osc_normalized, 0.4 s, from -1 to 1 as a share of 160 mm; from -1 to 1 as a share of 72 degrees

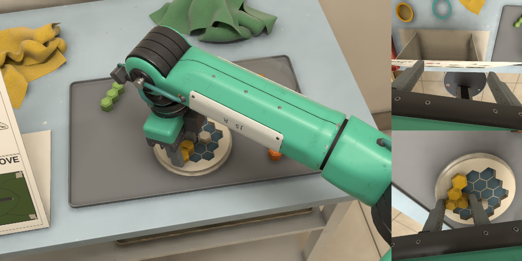R 610 -173 33, -6 -11 -99, 92 -39 -2, 42. L 618 219 333, 0 0 -100, 0 -100 0, 110. Camera 202 -207 701, 55 2 -83, -1 -100 -3

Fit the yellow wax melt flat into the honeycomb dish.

[0.001, -0.001, -0.002, 0.000, 0.000, 0.000, -0.04, -0.001, 0.001, 0.000, 0.000, 0.000, 0.000, -1.00]
